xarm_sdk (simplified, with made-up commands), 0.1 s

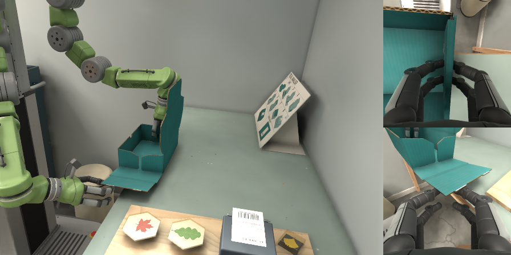R 398 -225 833, 60 68 -43, 78 -62 10, 22, tips 18 -19 146, 18 19 146, -18 18 146, -18 -19 146. L 469 159 854, -11 5 -99, 1 100 5, 4, tips 18 9 144, 18 -11 143, -18 -11 141, -18 8 142. Base. Camera 727 -888 1381, -11 91 -41, 99 15 7
right.set_servo_cartesian([397.7, -224.5, 832.6, 166.4, -63.8, 63.6])
right.set_gripper_position(148)
right.move_thumb(18.4, -19.0, 146.2)
right.move_index(18.4, 19.0, 146.5)
right.move_middle(-18.4, 18.5, 146.4)
right.move_ring(-18.4, -19.2, 146.2)
left.set_servo_cartesian([468.9, 159.4, 854.4, 177.0, -6.6, 179.9])
left.set_gripper_position(25)
left.move_thumb(18.2, 8.6, 144.1)
left.move_index(18.4, -11.1, 143.1)
left.move_middle(-18.4, -11.4, 141.4)
left.move_ring(-18.4, 7.5, 142.3)
base.move(0.0, 0.0, 0.0)

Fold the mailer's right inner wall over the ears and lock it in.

right.set_servo_cartesian([405.3, -223.0, 841.7, 154.3, -59.5, 81.3])
right.set_gripper_position(146)
right.move_thumb(18.4, -19.2, 146.5)
right.move_index(18.4, 18.3, 146.5)
right.move_middle(-18.4, 18.7, 146.5)
right.move_ring(-18.4, -19.3, 146.2)
left.set_servo_cartesian([466.5, 159.5, 846.4, 176.8, -8.1, 180.0])
left.set_gripper_position(0)
left.move_thumb(18.2, -6.4, 135.6)
left.move_index(18.4, 10.1, 132.4)
left.move_middle(-18.4, 9.6, 132.9)
left.move_ring(-18.4, -15.6, 130.7)
base.move(0.0, -0.1, 0.0)
